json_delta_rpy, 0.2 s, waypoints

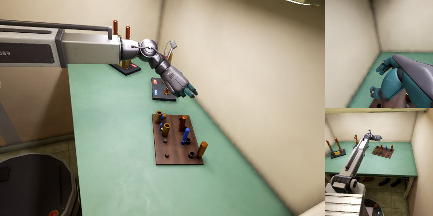R 832 -198 206, 74 2 -67, 1 -100 -2, 44, tips 15 18 122, 23 77 123, 7 77 122, -8 31 78, -18 32 70. Base. Camera 422 -683 605, 40 66 -64, 90 -41 15

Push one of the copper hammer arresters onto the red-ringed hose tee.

{"arm": {"position": {"x": -10.9, "y": -48.9, "z": -12.7}, "rotation": {"roll": -0.1, "pitch": -0.5, "yaw": -0.5}, "thumb": {"thumb_x": -0.1, "thumb_y": 0.1, "thumb_z": 0.0}, "index": {"index_x": 0.0, "index_y": -0.1, "index_z": 0.0}, "middle": {"middle_x": 0.0, "middle_y": -0.2, "middle_z": 0.0}, "ring": {"ring_x": 0.0, "ring_y": -0.2, "ring_z": -0.6}, "little": {"little_x": 0.6, "little_y": -0.3, "little_z": -0.1}}, "base": {"forward": 0.1, "left": 0.1, "turn_left": 0.0}}
